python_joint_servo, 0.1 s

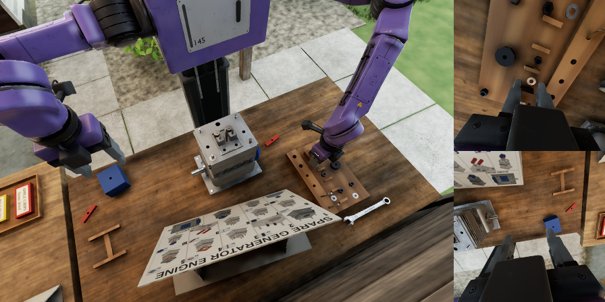R joints 134 87 66 119 -27 -136 85, 385 -385 1127, 0 0 -100, -1 -100 0, 60. L joints 95 35 56 92 -67 -70 84, 505 175 839, 0 2 -100, 16 -99 -2, 29. Torso joints 796. Base. Camera 673 -217 1539, -43 16 -89, 43 90 -4
right.servo_j([2.341, 1.520, 1.159, 2.081, -0.468, -2.374, 1.487])
right.gripper.move(0.060)
left.servo_j([1.661, 0.610, 0.974, 1.612, -1.173, -1.224, 1.466])
left.gripper.move(0.029)
torso.move(0.796)
base.move(0.000, 0.000, 0.000)

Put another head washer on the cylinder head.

right.servo_j([2.341, 1.512, 1.159, 2.075, -0.466, -2.373, 1.487])
left.servo_j([1.668, 0.606, 0.966, 1.612, -1.173, -1.216, 1.466])
torso.move(0.795)
